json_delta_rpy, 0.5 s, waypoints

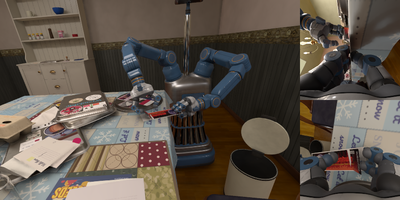R 604 -375 812, 43 27 -86, 2 -96 -29, 46, tips 0 -35 108, 15 33 109, -19 32 109. L 556 -226 763, 28 -96 -3, -1 3 -100, 0, tips 0 10 115, 15 -7 119, -15 -7 119. Camera 1192 -394 1092, -92 5 -38, 8 99 -6

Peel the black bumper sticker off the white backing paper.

{"right": {"position": {"x": -5.1, "y": 20.2, "z": 0.5}, "rotation": {"roll": -9.9, "pitch": 6.8, "yaw": 7.6}, "thumb": {"thumb_x": 0.0, "thumb_y": -0.1, "thumb_z": 0.0}, "index": {"index_x": 0.0, "index_y": -0.5, "index_z": 0.2}, "middle": {"middle_x": 4.0, "middle_y": 1.2, "middle_z": 0.6}}, "left": {"position": {"x": 0.2, "y": -1.5, "z": 0.0}, "rotation": {"roll": 0.1, "pitch": 0.1, "yaw": 0.0}, "thumb": {"thumb_x": 0.0, "thumb_y": -13.9, "thumb_z": -9.4}, "index": {"index_x": 0.1, "index_y": 12.0, "index_z": -7.0}, "middle": {"middle_x": 0.1, "middle_y": 12.1, "middle_z": -7.2}}}
